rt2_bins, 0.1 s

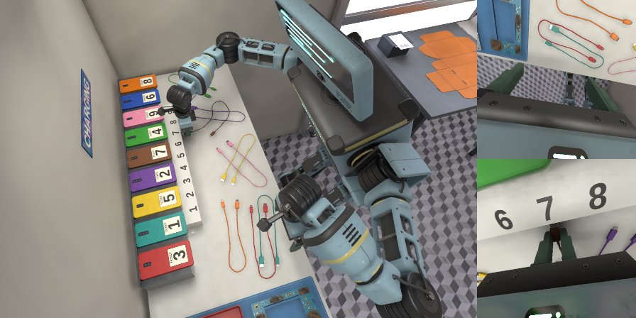R 566 -269 890, 1 1 -100, 0 -100 -1, 15. L 368 298 1092, 1 1 -100, -2 -100 -1, 110. Base. Camera 565 502 1857, -15 -51 -85, -96 28 0

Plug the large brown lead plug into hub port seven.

0 132 128 128 128 127 128 255 128 128 128 128 128 128 0 128 128 128
